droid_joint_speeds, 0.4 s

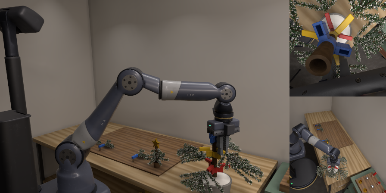R joints 55 47 47 0 87 66, 389 -475 211, -1 0 -100, 86 -52 -1, 11. Torso joints 507. Base. Camera -465 -814 590, 76 63 -18, 63 -77 -4

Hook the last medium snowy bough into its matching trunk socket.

[0.00, 0.01, 0.04, 0.00, -0.05, 0.00, 1.00, 0.000, 0.000, 0.000, 0.000]
